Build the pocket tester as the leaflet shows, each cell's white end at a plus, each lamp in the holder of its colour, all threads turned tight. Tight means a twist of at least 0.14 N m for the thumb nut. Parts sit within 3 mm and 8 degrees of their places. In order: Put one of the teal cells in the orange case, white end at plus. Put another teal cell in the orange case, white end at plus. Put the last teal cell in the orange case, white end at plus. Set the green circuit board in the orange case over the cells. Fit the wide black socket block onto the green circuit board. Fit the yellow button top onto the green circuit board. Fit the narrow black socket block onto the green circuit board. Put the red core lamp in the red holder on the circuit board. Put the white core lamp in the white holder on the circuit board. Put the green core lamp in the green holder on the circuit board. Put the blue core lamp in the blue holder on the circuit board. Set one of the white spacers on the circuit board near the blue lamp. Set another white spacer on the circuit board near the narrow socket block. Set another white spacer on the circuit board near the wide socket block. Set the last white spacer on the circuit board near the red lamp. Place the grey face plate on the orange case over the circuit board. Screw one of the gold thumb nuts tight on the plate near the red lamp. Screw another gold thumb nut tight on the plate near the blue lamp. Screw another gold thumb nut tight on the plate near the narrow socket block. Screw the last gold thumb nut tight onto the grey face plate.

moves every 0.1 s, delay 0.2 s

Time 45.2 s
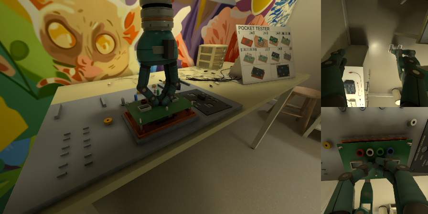C531 R497531318502600500586498551004t500489645i512510646m488509646e565452337 L357452218500600499586500551126t500575645i512426647m488426647e393416157 E469531

R500506500
R500504500t500511495i500490496m500492496
Rt500504499i500497499m500497499
Rt500499500i500501500m500501500
Rt500498500i500502500m500502500
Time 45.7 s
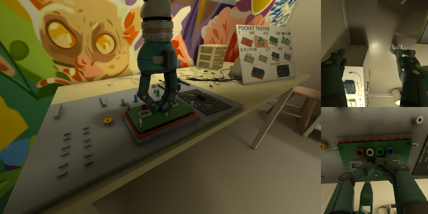C531 R497535318502600500586498551004t500489645i512510647m488509646e564455337 L357452218500600499586500551126t500575645i512426647m488426647e393416157 E469531

Rt500497500i500503500m500503500
Rt500496500i500504500m500504500
Rt500494500i500507500m500509500
hold
Ri500503500m500505500
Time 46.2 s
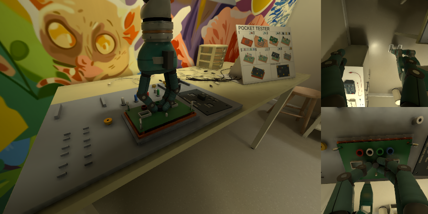C531 R497535318502600500586498551013t500484645i512515647m488513647e564455337 L357452218500600499586500551126t500575645i512426647m488426647e393416157 E469531

hold
hold
R500497500
R500493501
R501488504500504500500
R503484509500510500500
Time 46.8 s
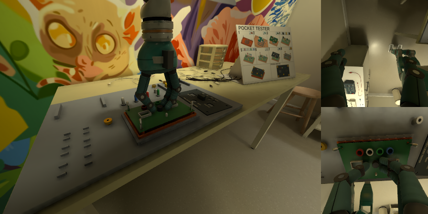C531 R497534318502600500586498551022t500480645i512519647m488519647e565454337 L357452218500600499586500551126t500575645i512426647m488426647e393416157 E469531

R505484519500521500500
R508487527500531500500
R510491532500536500500e515490495
R511494535501538499500
R510496535501539499500
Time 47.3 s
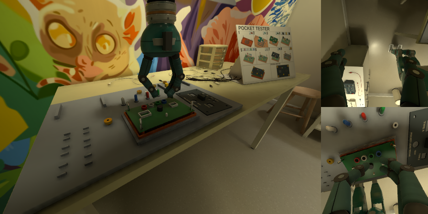C531 R500526328502600499599498516022t500480645i512519647m488519647e571449335 L357452218501600499586500551126t500575645i512426647m488426647e393416157 E469531

R510499535500539500500
R511499535500538500500
R511500535501538500500
R510502535501539500500
R510503535501539500500
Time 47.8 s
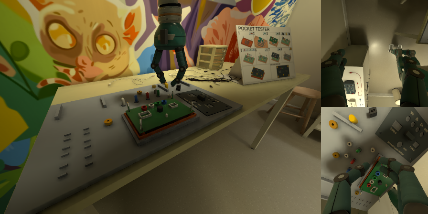C531 R505526345503600498587497451022t500480645i512519647m488519647e575449334 L357453218501600499586500551126t500575645i512426647m488426647e393416157 E469531

R510503535501539500500e497499501
R510504535501539500500
R510504535501538500500
R511505534500538500500
R511506534501539500500
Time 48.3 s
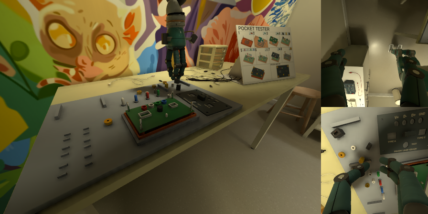C531 R511527365502600498530498405022t500480645i512519647m488519647e575450334 L357453218500600499586500551126t500575645i512426647m488426647e393416157 E469531

R510508534501539500500
R509509533501536500500
R508509530501533500500
R507508523501525500500
R505507515501517500500
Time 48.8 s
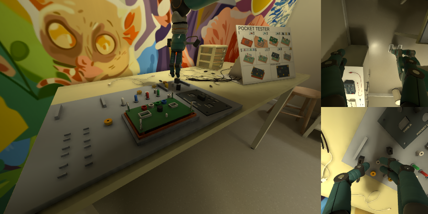C531 R517531384501600498458498409022t500480645i512519647m488519647e569454336 L357453218500600499586500551126t500575645i512426647m488426647e393416157 E469531

R502507508501510500500
R501506504501505500500
hold
hold
R500500500
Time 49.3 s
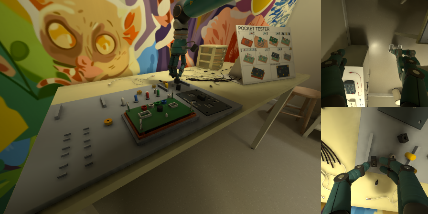C531 R519535392500600499432499426022t500480645i512519647m488519647e565458337 L357453218500600499586500551126t500575645i512426647m488426647e393416157 E469531

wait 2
R500502500500499499500
R500503501500498499500
R500505501
R500506501
R500506500
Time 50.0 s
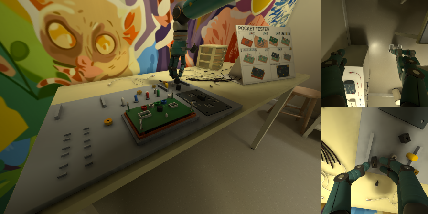C531 R519536392501600499434500425022t500480645i512519647m488519647e565458337 L357453218500600499586500551126t500575645i512426647m488426647e393416157 E469531

R500505500
R500504500
Rt500504500i500495500m500496500
Rt500505500i500494500m500495500
Ri500494500m500495500
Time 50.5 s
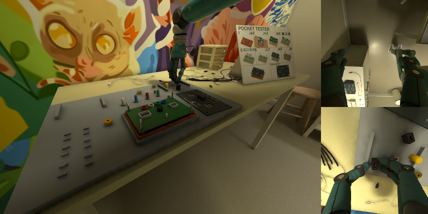C531 R519539392501600499434500425022t500480645i512519647m488519647e564460337 L357453218500600499586500551126t500575645i512426647m488426647e393416157 E469531

Rt500505500i500494500m500495500
Rt500500501i500494500m500495500
Rt500502499i500498499m500499499
Rt500505497i500496497m500497498
Rt500509496i500494497m500495498
Rt500509496m500494498
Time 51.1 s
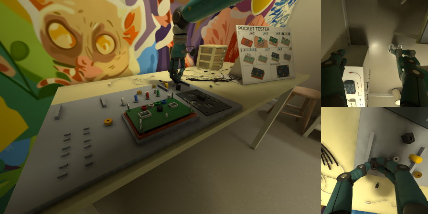C531 R519538392501600499434500425012t500484646i512512648m488514647e564460337 L357453218500600499586500551126t500575645i512426647m488426647e393416157 E469531

R499499500t500508497
R499497500i500493497
R500493500
R500490500
R500489500
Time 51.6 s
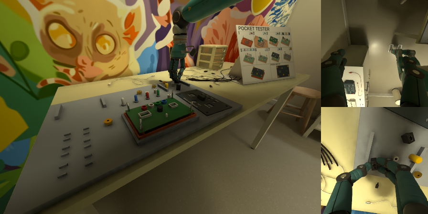C531 R519538392501600499434500425011t500485645i512513647m488514647e564459337 L357453218500600499586500551126t500575645i512426647m488426647e393416157 E469531

R500489500
R500492500
R500495500
hold
hold
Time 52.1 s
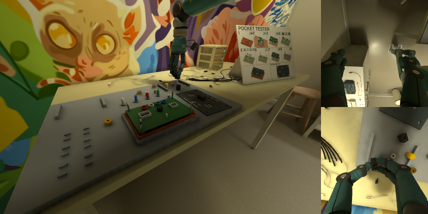C531 R519533392501600499434500425011t500485645i512512646m488514647e565457337 L357453218500600499586500551126t500575645i512426647m488426647e393416157 E469531

hold
R500498500
R500496500500499500500
R499494497500495500500
R498493494500491500500e502492500
R495492488500481500500
